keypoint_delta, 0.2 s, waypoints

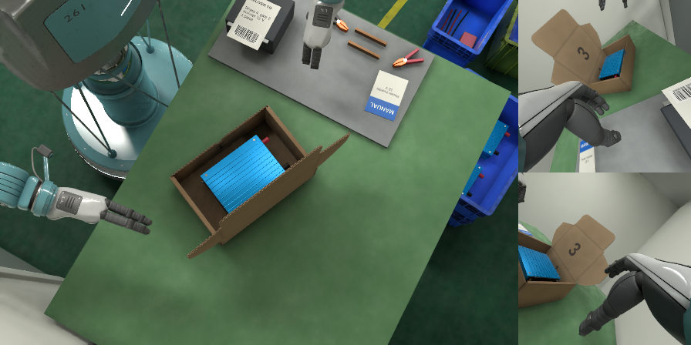R -259 1216 170, 55 82 -18, 78 -57 -25, 96, tips 15 -12 123, 21 105 124, 4 106 126. L 108 1269 540, 0 100 0, 17 0 99, 45, tips 15 -15 125, 21 -76 126, 4 -76 125. Base. Camera 1408, 0 98 21, 100 0 0

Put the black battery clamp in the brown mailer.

R500500500499500499499500500t500500500i500500500m500500500 L545504578517500490485500509t500497500i500500500m500500500 B500500500
